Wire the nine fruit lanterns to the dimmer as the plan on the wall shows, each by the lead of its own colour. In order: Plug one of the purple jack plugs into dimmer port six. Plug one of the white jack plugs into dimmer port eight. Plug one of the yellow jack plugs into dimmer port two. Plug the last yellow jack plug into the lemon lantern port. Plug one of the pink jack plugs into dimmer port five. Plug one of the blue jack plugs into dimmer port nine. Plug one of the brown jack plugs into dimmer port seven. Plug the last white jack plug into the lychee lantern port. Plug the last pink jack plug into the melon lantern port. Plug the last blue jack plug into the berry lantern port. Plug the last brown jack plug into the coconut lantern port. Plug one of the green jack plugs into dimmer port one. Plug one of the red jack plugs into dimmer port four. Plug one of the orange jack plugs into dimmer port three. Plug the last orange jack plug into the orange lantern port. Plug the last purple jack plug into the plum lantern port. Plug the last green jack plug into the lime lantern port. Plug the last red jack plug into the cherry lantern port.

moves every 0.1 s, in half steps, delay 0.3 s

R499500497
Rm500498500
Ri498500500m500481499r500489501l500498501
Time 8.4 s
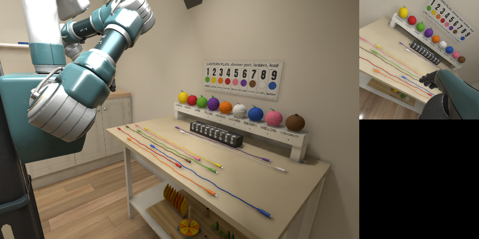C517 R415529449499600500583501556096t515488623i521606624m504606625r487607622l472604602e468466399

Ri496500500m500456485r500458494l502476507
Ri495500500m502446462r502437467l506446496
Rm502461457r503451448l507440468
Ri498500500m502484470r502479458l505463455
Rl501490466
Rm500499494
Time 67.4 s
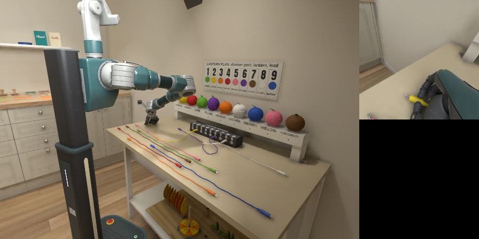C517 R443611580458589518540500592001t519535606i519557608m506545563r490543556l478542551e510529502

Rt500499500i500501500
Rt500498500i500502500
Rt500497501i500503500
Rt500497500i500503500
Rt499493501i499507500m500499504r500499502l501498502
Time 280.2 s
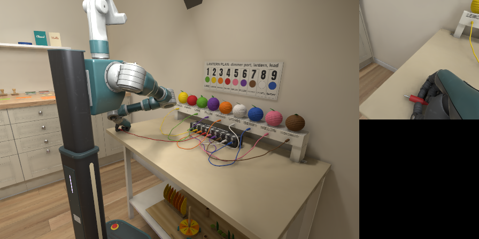C517 R404612546464589529564501577001t518534606i518557607m507543574r490541566l479539559e484548513

Rm500500497l501500498
Ri501492497m500500497r499500497l500500498
R499502497m500500497l500500498
R499490497t500508497m500500497r500501497l500500498e505504497
R499478497e509508492
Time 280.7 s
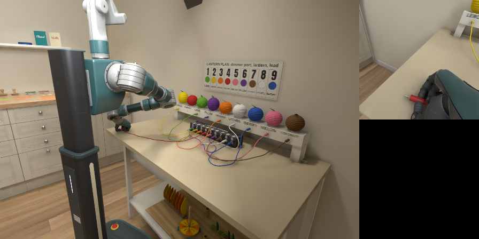C517 R403612546464589529564501577000t518535605i519557606m507544569r491541561l479540555e484548513

R499464497t501507497i501494497m500500497r500501498l500501498e511508491
R500454500500502500500t501504498i501496498r499501498e509498497
R508442502499506502500t501503499i501497499m500501498
R519432506499512502500r500501499l500501499e513458513
R534446511497522501500m500501500l500501500e513442517
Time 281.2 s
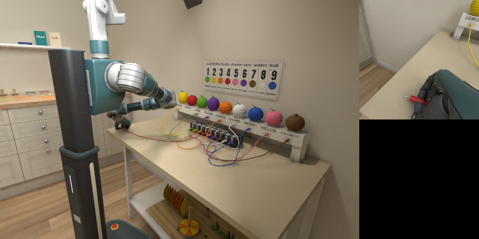C517 R404607546464589529564501577000t518535606i519556607m507544565r490541558l479540552e486550512

R547468517497530503500t500504498i500496498e515450511
R556480521496536505500i500497498e520456504
R561482520496538505500e521462501
R559482519496538505500i501496498e521460501
R558484521496538505500i501497498e522468497
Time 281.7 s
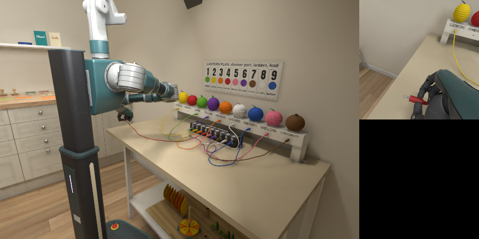C517 R412594549468589533577504564001t518535606i519557608m507545563r490542556l478542551e490538515

R560482522496538505500e523474493
R558482521498538506500e521468494
R558482521498538506500e521474492
R559484519498538506500
R561484520499538504500e523486488
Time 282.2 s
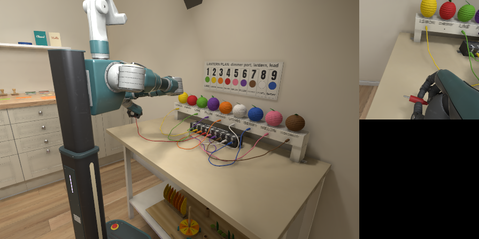C517 R428590555475588539593510536001t518535606i519557608m507545563r490542556l478542551e495531514

R560482522499538504500e520472492
R562484522500538506500e520472490
R564486523500538506500e524490485
R568490524500538506500e525500483
R572492525503538505500e522500484
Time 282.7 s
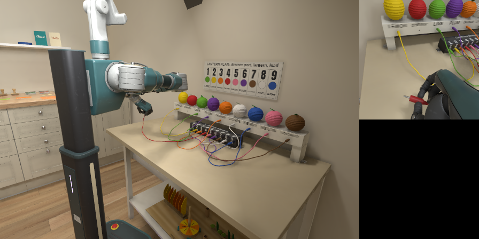C517 R445585561486588545599515502001t518535606i519557607m507545563r490542556l478542551e501525511

R579494528503538505500e522488484
R582494531503538505500e519474487
R584496532503538505500
R585500530503538505500
R587500530504538506500
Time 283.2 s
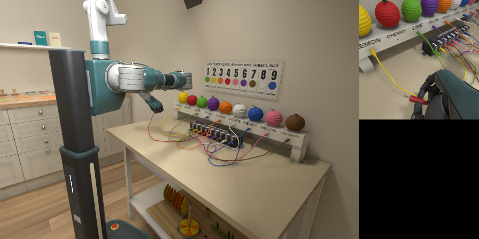C517 R465583568497587549592521468001t518535606i519557607m507545563r490542556l478542551e507522507

R587500530504536506500
R589508529503536503500
R589518525503532503500
R578524519504526501500t501505498i500496498
R561524512504520501500t502506498i501495498
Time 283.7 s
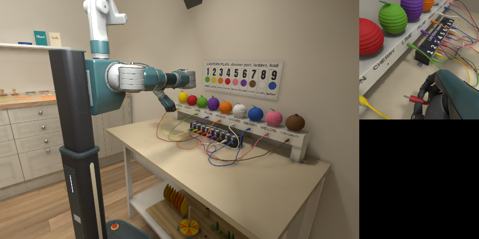C517 R489583577510586550574527439001t518535606i519557607m507545563r490542556l478542551e511521504

R535514507i501494497
R513504504t501504499i500496499
R503498503i500496498
R501498504
R499498502
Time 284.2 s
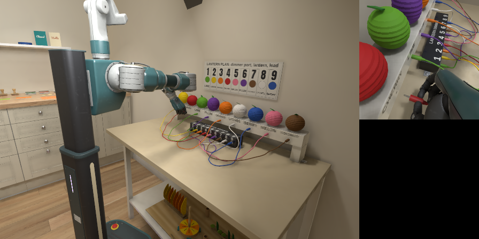C517 R508589582519585549559530425000t519535606i519557608m507545563r490542556l478542551e512524503

hold
hold
hold
hold
R496498499
hold
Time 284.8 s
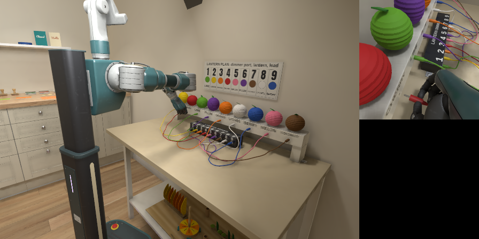C517 R509589582519585549559530425001t519535606i518557608m507545563r490542556l478542551e511524503

hold
R499498504
R502496507
R504496508
R504498506
R504500506
R505498504
R503498503
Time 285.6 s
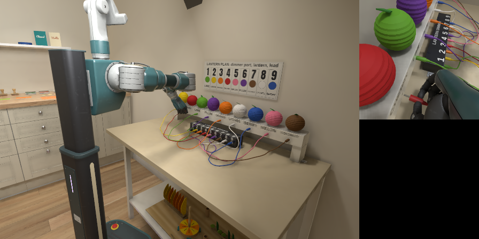C517 R510588584519585549559530425001t519535606i518557608m507545563r490542556l478542551e511524504

hold
hold
hold
R500500500t501507496i502493496m500500501r500500501
R500500500500502500500t501512494i502489494l501500501
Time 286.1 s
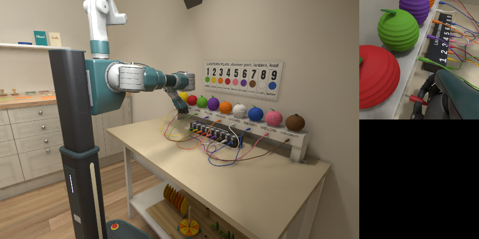C517 R511588585519585549559530425001t519535606i518557608m507545563r490542556l478542551e510524504

R502498501500504500500t502517490i503484490
R504496501500506500500t503519489i504483488r500500499l500500499
R506496502500508500500t503521487i505481486m500500499l500500499
R509496505500510500500t503523485i505479484r500501499
R514496509500510500500
R515498511501510498500
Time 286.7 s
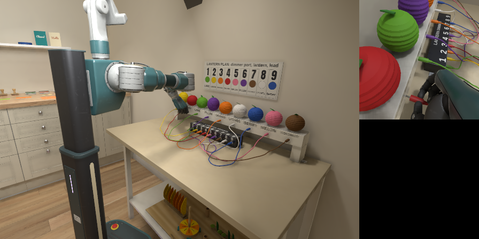C517 R512588585520585548557530423000t518536606i518557608m507545564r490542557l478542551e509524505

R520498517501508498500t505522485
R523498520
R520498517
R515496511t504516490i504482488
R515498507503498499500t502505498i501493497
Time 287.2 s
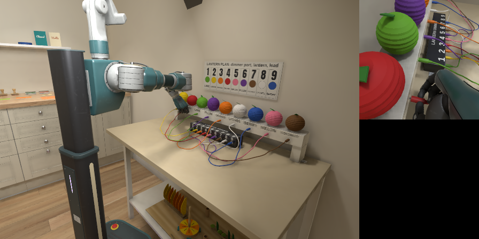C517 R514588587524585546552529419000t515537606i518557608m507545563r490543556l478542551e506524507

R511498506502494501500t501499501i500499500
R508498502500494500500t502498501i500501500
R500500500498494499500t502498501i500502500
R492498493500492500500t501498500i500503500
R489498490500492500500t501494501i499507500m500500502r500499501l500499501
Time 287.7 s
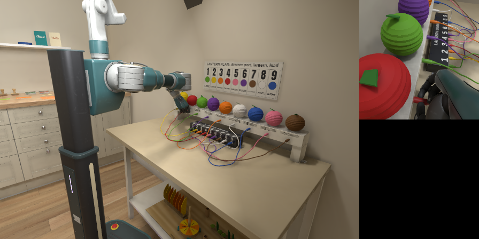C517 R516588588523585548553530420000t514536605i518558608m507545563r490543556l478542551e506524507

R492498493500494500500t501491500i499507499m500499505r500500503l500499504
Rt501495500m500500506r500498506l500499503
R496498499t502499500i500501500m500500506r500499503l501499505
Rm500500505r500497504l501499504
R497496497m500499504r500498503l501499504
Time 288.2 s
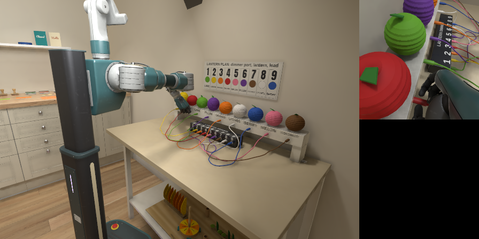C517 R515588587520585548557530424010t516529606i518565608m507544565r490542558l478541553e509524506

R496484494r500499503l500500502
R493466489m499500502
R486448479r500500502l500500501
R475440469m500500501r500501502
R457452457
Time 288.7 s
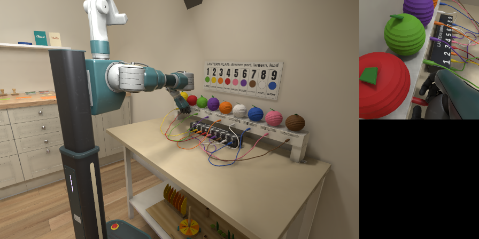C517 R515587587520585548558530424012t517528606i518566608m507543573r490539564l479539559e509523505

R443464450t499497500i499503500
R433464447t499491501i499508500
R431454448t498489502i499511500
R429452447t498491501
R430456450t499496500e480374502
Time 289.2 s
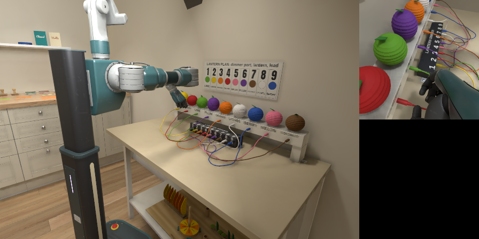C517 R507574578520585549558530424012t517528606i517567608m506543574r490540566l479539560e515517501

R435474454e469356505
R449484458e476418503
R468500475e494482500
R490500492e497494501
hold
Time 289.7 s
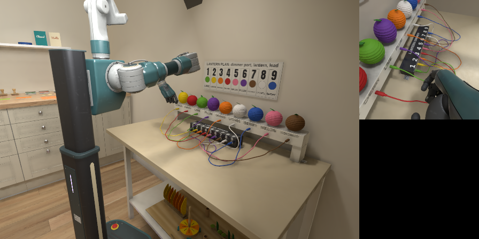C517 R490564565521584549558530424029t515516607i516577608m506543574r490540566l479539560e513497500

hold
hold
hold
hold
hold
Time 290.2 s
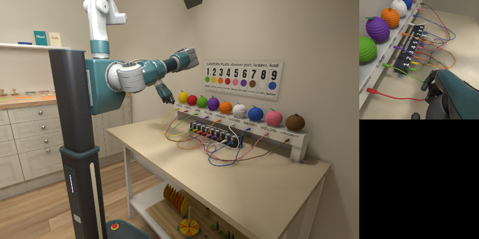C517 R486564562520585548557530424029t515516607i516577608m506543575r490540566l479539560e511494500

hold
hold
hold
hold
hold
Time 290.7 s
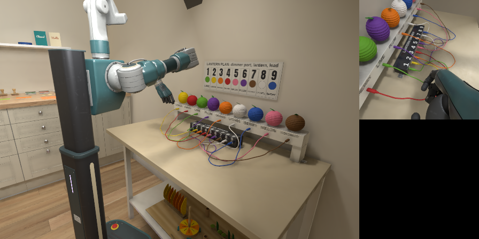C517 R486564562520585548557530424029t515516607i516577608m506543575r490540566l479539560e511494500

hold
hold
hold
hold
hold
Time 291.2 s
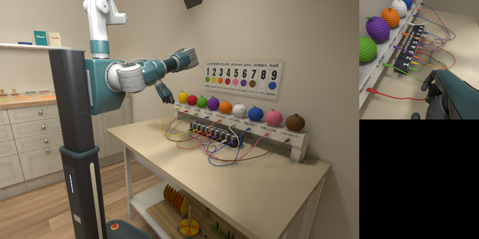C517 R486564562520585548557530424029t515516607i516577608m506543575r490540566l479539560e511494500

done
